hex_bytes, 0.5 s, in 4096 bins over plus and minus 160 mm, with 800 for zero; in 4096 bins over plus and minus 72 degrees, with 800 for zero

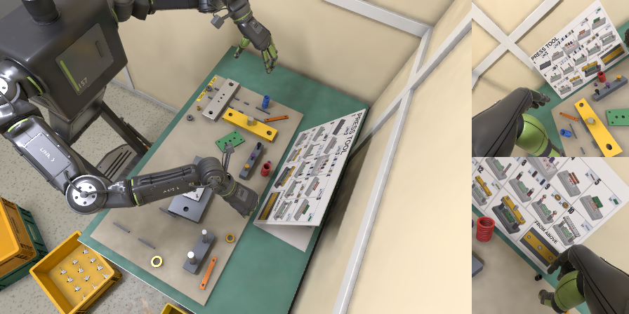R 82 889 298, -1 100 0, 95 1 -32, 18, tips 15 24 124, 16 70 125, 6 43 74, -10 40 66, -21 39 59. L 100 680 703, 0 100 0, -89 0 45, 96, tips 15 12 123, 21 -106 124, 4 -106 125, -13 -107 122, -28 -104 102. Base. Camera 972, 6 88 46, 100 -7 0

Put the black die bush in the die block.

7E78EA90A7FF8007DFD717F47DE80E7F282280F80080080080180280D7FD8008107FC800801800800800000800800800800800800800800800800800800800800800800800800
